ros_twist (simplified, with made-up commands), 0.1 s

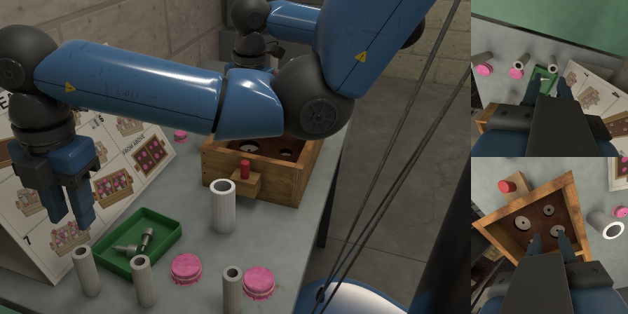R 377 -60 143, 0 -1 -100, 94 -34 1, 35. L 534 344 180, 0 -1 -100, 100 -4 0, 35. Base. Camera 205 689 555, 22 -80 -55, -97 -26 0

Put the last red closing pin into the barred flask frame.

right_twist: {linear: {x: 0.000, y: 0.000, z: 0.000}, angular: {x: 0.00, y: 0.00, z: 0.00}}
right_gripper: {position: 0.035}
left_twist: {linear: {x: 0.000, y: 0.000, z: 0.000}, angular: {x: 0.00, y: 0.00, z: 0.00}}
left_gripper: {position: 0.035}
cmd_vel: {linear: {x: -0.016, y: -0.229}, angular: {z: -0.16}}
